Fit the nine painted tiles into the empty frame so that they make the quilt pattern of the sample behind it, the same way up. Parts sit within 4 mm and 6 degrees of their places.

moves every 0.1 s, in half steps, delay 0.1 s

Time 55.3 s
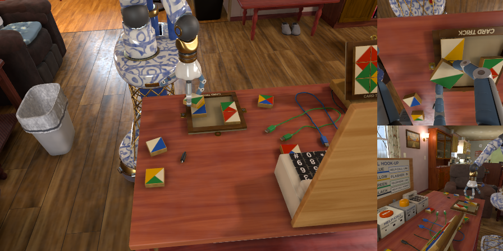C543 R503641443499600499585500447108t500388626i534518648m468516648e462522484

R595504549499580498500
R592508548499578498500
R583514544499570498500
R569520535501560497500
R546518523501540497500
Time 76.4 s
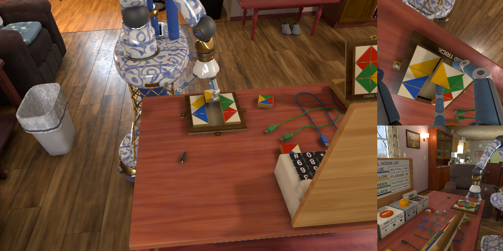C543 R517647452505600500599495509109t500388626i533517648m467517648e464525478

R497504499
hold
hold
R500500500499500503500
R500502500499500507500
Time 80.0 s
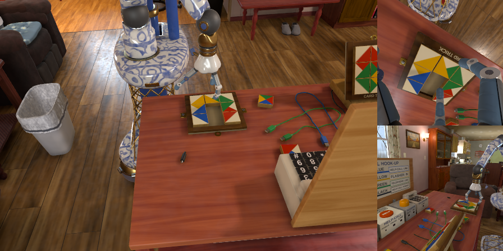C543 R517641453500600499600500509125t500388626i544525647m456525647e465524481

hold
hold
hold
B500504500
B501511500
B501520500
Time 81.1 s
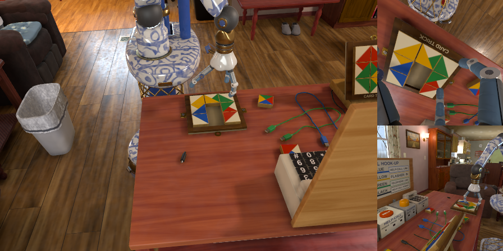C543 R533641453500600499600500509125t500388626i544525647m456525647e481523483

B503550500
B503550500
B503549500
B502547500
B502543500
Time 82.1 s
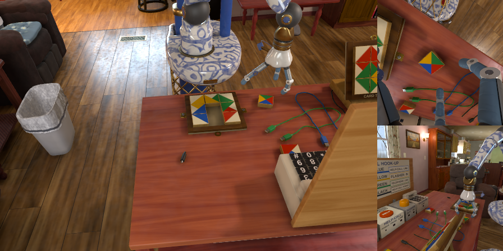C543 R579641456500600499600501509125t500388626i544525647m456525647e527523485

hold
hold
hold
hold
hold
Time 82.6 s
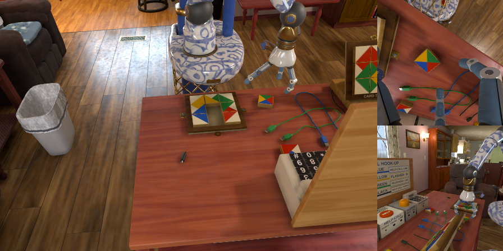C543 R581641457500600499600500509125t500388626i544525647m456525647e529523486

hold
R499500494500504500500
R499500482500512500500
R500500459500530500500
R500500436500548500500
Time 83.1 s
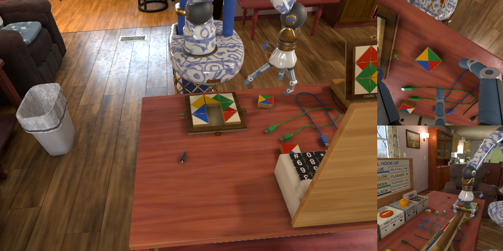C543 R581641454500600500600500502125t500388626i544525647m456525647e529524485

R497500415500564500500
R497500402500574500500
R498500396498576501500
R498500396497576499500
R498500396497576499500
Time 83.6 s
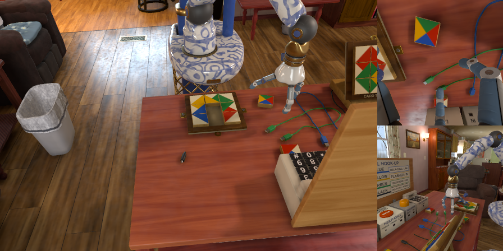C543 R581641429499600501581501442125t500388626i544525647m456525647e533530476

R498500396497576499500
R499504398498576501500
R497512399498576501500
R498520408497568499500
R499524423496556500500
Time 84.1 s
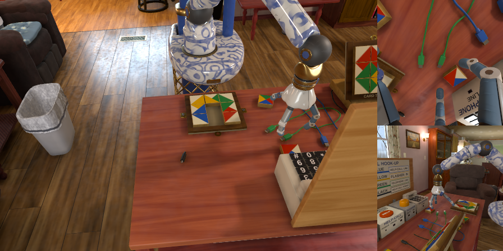C543 R580642402500600501523501403125t500388626i544525647m456525647e539544464

R500518450497536499500
R500512475497518499500
R500504491497508499500
hold
R500500500
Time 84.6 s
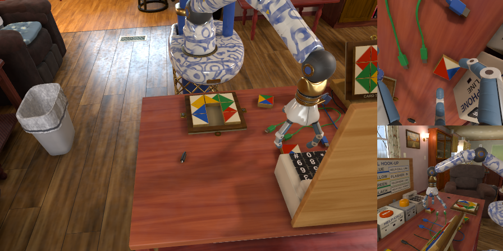C543 R580646392500600500499500400125t500388626i544525647m456525647e542554458

hold
R500502500
R500510500
R501522502
R499530503
R498530501
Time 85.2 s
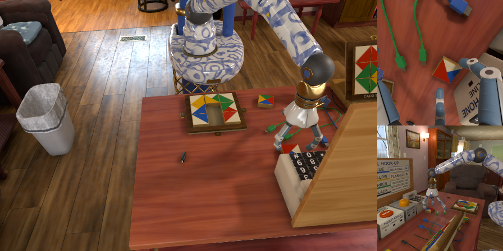C543 R580649392500600500499500400125t500388626i544525647m456525647e543555457

R500526500
R500518500
R500508500
hold
hold
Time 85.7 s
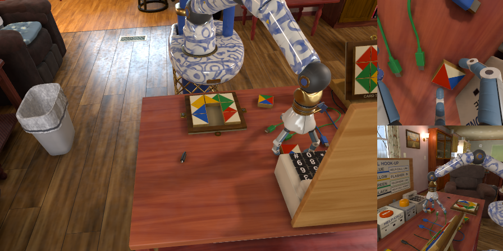C543 R580654392500600500499500400125t500388626i544525647m456525647e543557456

Ri492495500m509495500
Ri493496501m508496501
Ri493496501
Ri493496501m507496501
Ri493496500m507496500
Ri492496500m508495500
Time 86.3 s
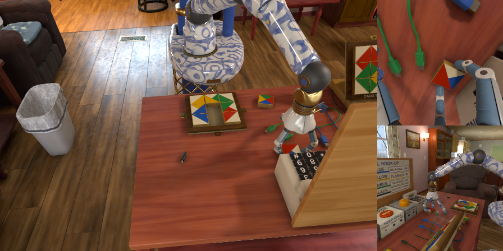C543 R580654392500600500499500400112t500388626i535520648m465520648e543557456

Ri491496499m509495499
hold
Rm509498499
hold
Rm508500499
hold
R500498500
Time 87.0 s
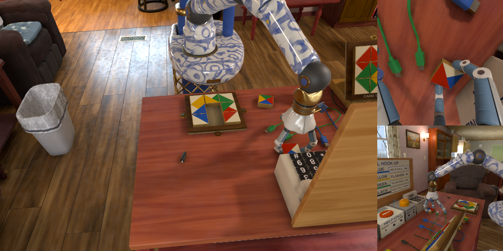C543 R580654392500600500499500400108t500388626i534517648m467516648e543557456

R500488500
R500472500
R498450501
R495438503500504500500
R483450511500514500500
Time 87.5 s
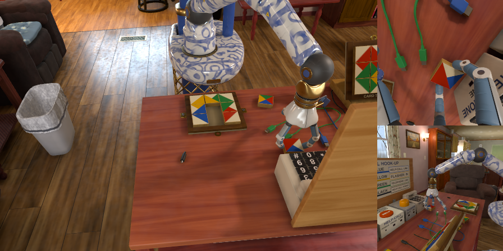C543 R580647392500600499499499400108t500388626i534517648m467517648e542554457

R466472521501528502500
R442488536501546502500
R422496549502562499500
R410496556500570500500
R405498556500574500500
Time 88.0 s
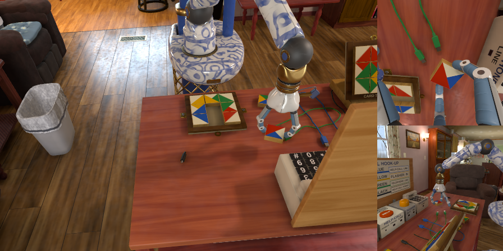C543 R566641401500600500460500408108t500388626i534517648m467517648e537541465

R408498557501576502500
R408498557501576502500
R408502557501574502500
R408508557503572501500
R419514551503566501500
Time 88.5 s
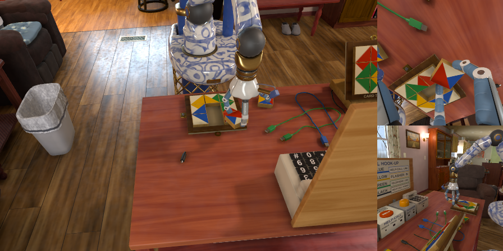C543 R541642417500600499410500456108t500388626i534517648m467517648e529528477

R433518543501556502500
R454516529501536502500
R475510513500518500500
R491506505
hold
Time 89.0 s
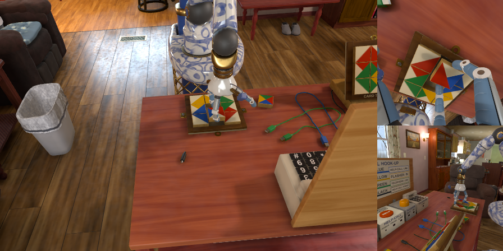C543 R527646425500600500400500492108t500388626i534517648m467517648e526525481

hold
R499498498501500502500
hold
R500500500
hold
hold
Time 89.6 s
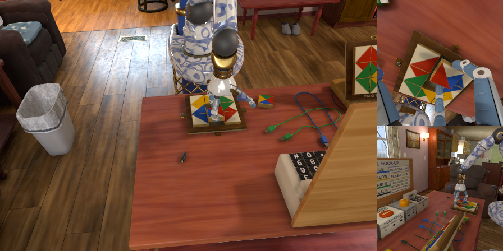C543 R527646425500600500400500492108t500388626i534517648m467517648e526525481

R503502501499500503500
R504504500499498510500
R504508500500498512500
R503510501
R500510500
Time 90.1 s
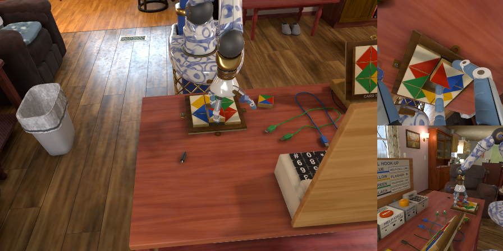C543 R528647425494600500401494491108t500388626i534517648m467517648e529526481

hold
R500502500
R501500502
hold
R500502500501500497500
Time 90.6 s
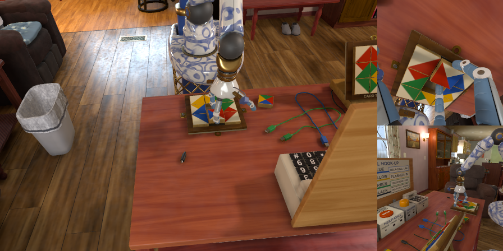C543 R528648425494600500401494491108t500388626i534517648m467517648e529526480

R499504498501500493500
R498506501500500491500
R498508505501500493500
R498508505
R498510501
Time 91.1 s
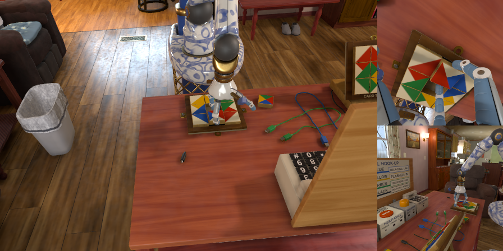C543 R528650426499600500400499491108t500388626i534517648m467517648e527526479

R499508498
R501506497
R501504497
R501502497
hold
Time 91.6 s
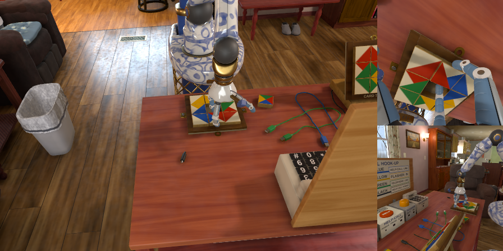C543 R528652425499600500400499491108t500388626i534517648m467517648e527527477

R499500498
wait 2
Ri507504500m494504500
Ri510506501m490506501
Ri510506501m490506501
Ri509505500m491505500
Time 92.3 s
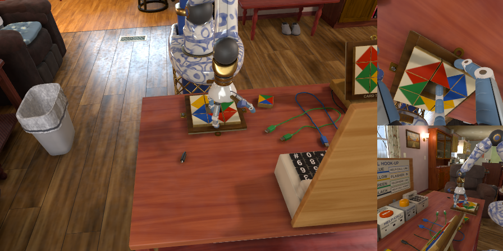C543 R528652425499600500400499491117t500388626i539520649m461520649e527528477

Ri504504498m496504498
Ri501503498
Rm500502498
hold
hold
R500488500
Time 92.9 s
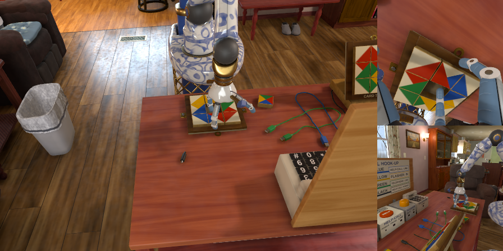C543 R528652425499600500400499491126t500388626i544525647m456525647e527528477

R502474504
R512456509500492500500
R528448519500478500500
R556462536499458498500
R580482555501440497500
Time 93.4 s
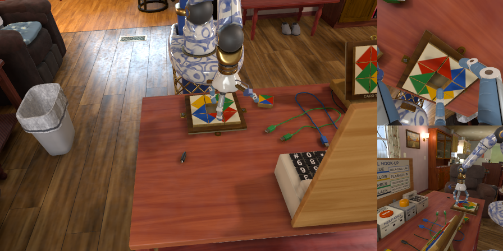C543 R532643428499600500402499479126t500388626i544525647m456525647e526523484

R597494566502426499500
R605500572500420500500
R608506573500420500500
R605510572502422499500
R594518565502428499500
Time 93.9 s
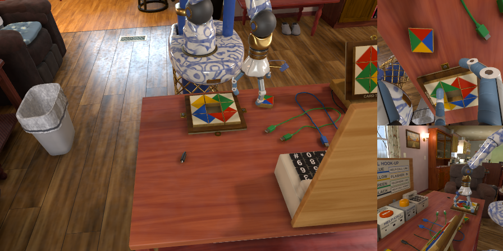C543 R559642446499600499439499421126t500388626i544525647m456525647e530520493

R580520555502438499500
R551516536502460499500
R527512520502480499500
hold
R503500501
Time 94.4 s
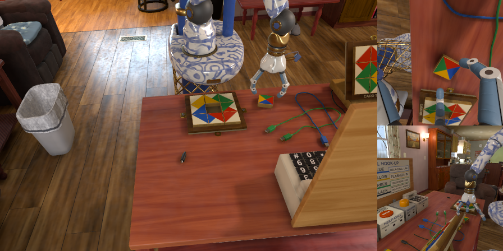C543 R574646457499600500475500403126t500388626i544525647m456525647e537522494

hold
hold
R499512498
R497524499
R497530499
R500530500
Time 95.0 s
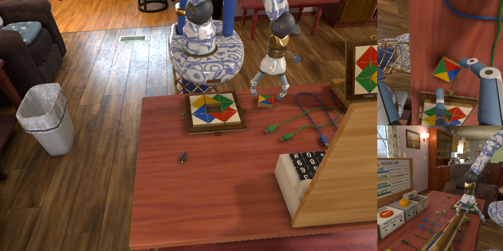C543 R574649457500600500475500403126t500388626i544525647m456525647e538523492

R500526500
R500518500
hold
R500502500
hold
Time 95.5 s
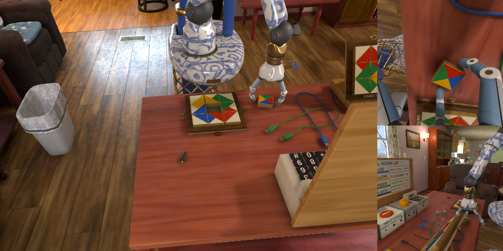C543 R574655457500600500475500403126t500388626i544525647m456525647e541526489

hold
Ri492495500m509495500
Rm508495500
Ri492496500m508496500
Ri493496500m507496500
Ri493496500m507496500
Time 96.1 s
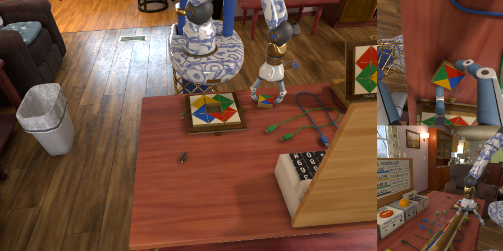C543 R574655457500600500475500403115t500388626i536521647m463521647e541526489

Ri493496500m507496500
Ri493496500m507497500
Ri492497500m508497500
Rm508498500
Ri492499499
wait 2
R500488500
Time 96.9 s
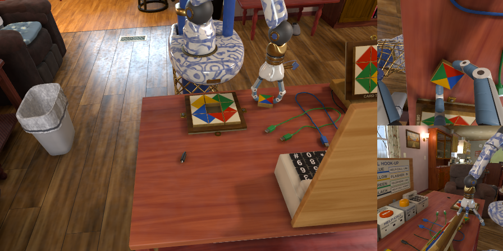C543 R574655457500600500475500403109t500388626i533518648m467518648e541525489

R500474500
R498452501
R495438498500502500500
R480448493500514500500
R462470484500530500500
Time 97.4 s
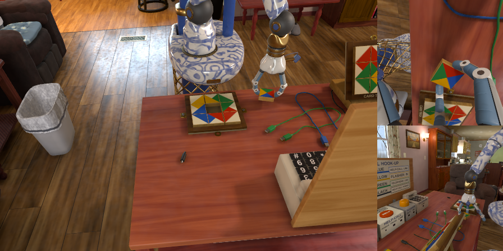C543 R574645457500600500474500403109t500388626i533518648m467518649e536521494

R435488476500548500500
R412496468500564500500
R401500465500574500500
R398502462501576502500
R398504462501576502500
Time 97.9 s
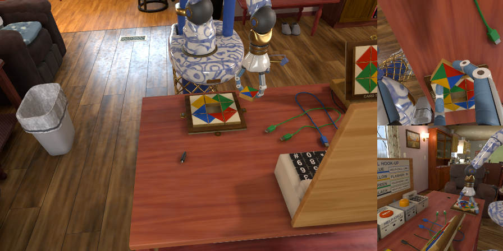C543 R555641450501600500432500426109t500388626i533518648m467518649e528518497

R400508463498576501500
R409514467498568501500
R423520471499556503500
R448518480501538502500
R474510489501520502500
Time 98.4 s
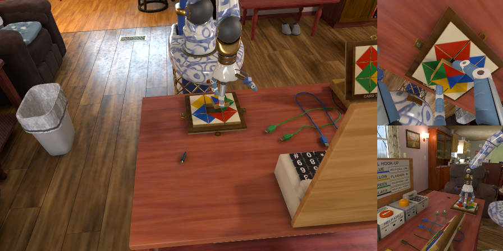C543 R530645440501600500402501483109t500388626i533518648m467518649e524519492

R489504497498506501500
hold
hold
hold
R502500499505500504500
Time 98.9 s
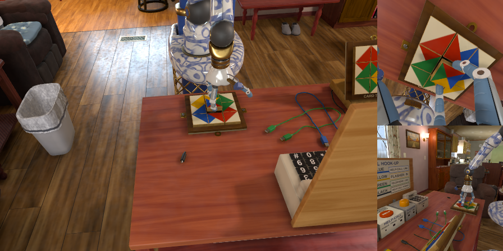C543 R527646439500600500400500491109t500388626i533518648m467518649e524520490

R501502497512502509500
R503504496512502509500
R502508499
R500506500
R502504499
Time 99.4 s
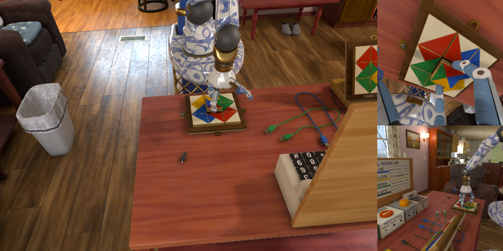C543 R527647439495600506400496492109t500388626i533518648m467518649e527522486

hold
R502500499
R500502500498500496500
R498504501493500492500
R496506502493500490500
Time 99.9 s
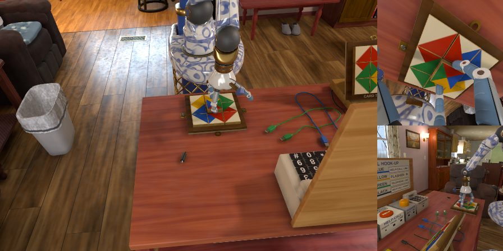C543 R527648439496600506400497492109t500388626i533518648m467518649e527522486

R496506502494500494500
R498504501496500497500
hold
hold
hold
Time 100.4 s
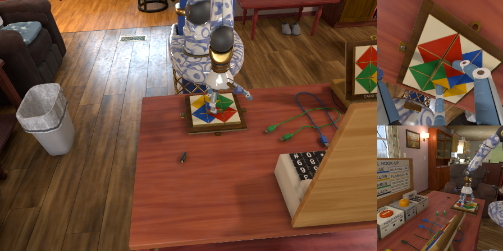C543 R527649439501600501400501492109t500388626i533518648m467518649e524522487

Ri509505501m491505501
Ri510506501m490506501
Ri511506501m489506501
Ri507504499m494504499
Ri503503498m496503498
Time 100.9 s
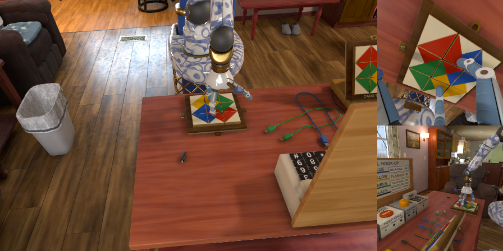C543 R527649439501600501400501492123t500388626i543523649m457523650e524522487

Rm498503498
Ri500501498m499502498
Rm501500499
hold
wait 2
R500486500
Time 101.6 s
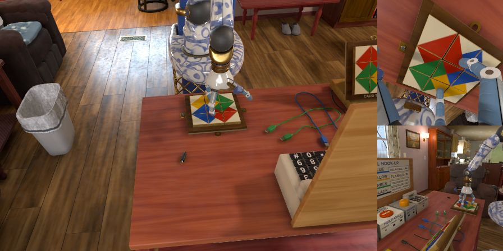C543 R527649439501600501400501492126t500388626i544525647m456525647e524522487

R500466500
R501440502m500500499
R500418500
R500404500
R500402500
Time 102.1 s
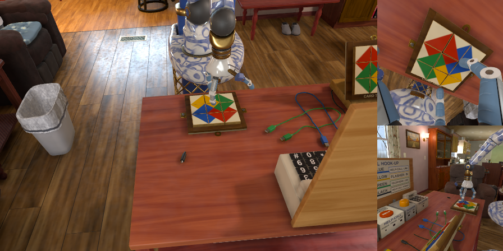C543 R527634439501600501400501492126t500388626i544525647m456525646e521517496

R500420500502500499500
R500446500
R499474498
R500492500
hold
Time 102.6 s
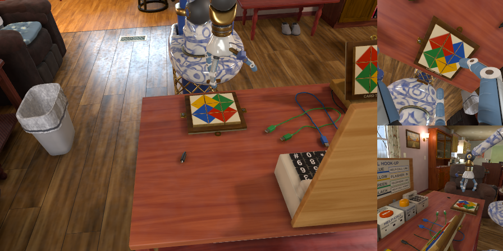C543 R527619439501600501400501492126t500388626i544525647m456525646e516514506

R500500500
hold
hold
hold
hold
